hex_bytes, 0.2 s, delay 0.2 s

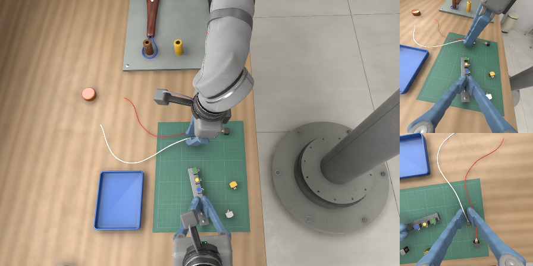R -38 679 265, -24 97 -1, -4 0 100, 6. L -20 671 105, -4 70 71, 100 0 5, 0. Camera 696, -3 93 37, 100 3 0

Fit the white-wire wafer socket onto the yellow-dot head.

8097FD80282B801758E31800800800800800800FFF
